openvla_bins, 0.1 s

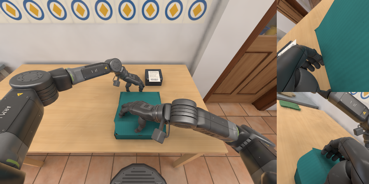R -37 124 444, -42 65 64, -72 -67 20, 71, tips 16 4 124, 21 90 125, 4 90 125, -13 90 121, -28 91 108. L -24 -6 693, -1 62 78, -100 6 -6, 55, tips 15 -11 124, 20 -82 125, 4 -82 125, -13 -82 122, -27 -84 110. Base. Head 0 46. Camera 574, 0 -66 -75

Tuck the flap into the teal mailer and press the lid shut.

128 128 131 130 129 127 188 128 128 128 128 128 128 128 128 128 128 128 128 128 128 128 128 128 128 128 128 128 148 128 128 128 128 128 128 128 128 128 128 128 128 128 128 128 128 128 128 128 128
